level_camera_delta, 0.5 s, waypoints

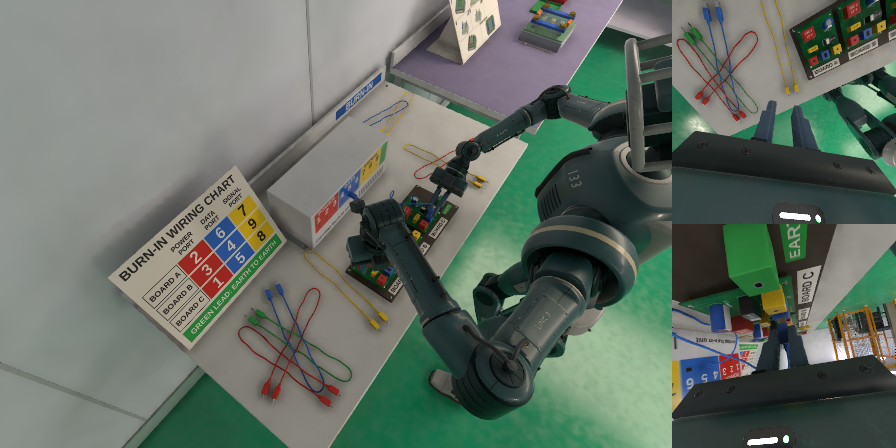R 316 982 738, -49 59 -64, 80 1 -60, 13. L 83 765 413, -3 100 8, 97 1 24, 22. Base. Camera 1055, 1 82 57, 100 -1 0

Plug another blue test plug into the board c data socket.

R500514500502500499487 L500500500 B500500500
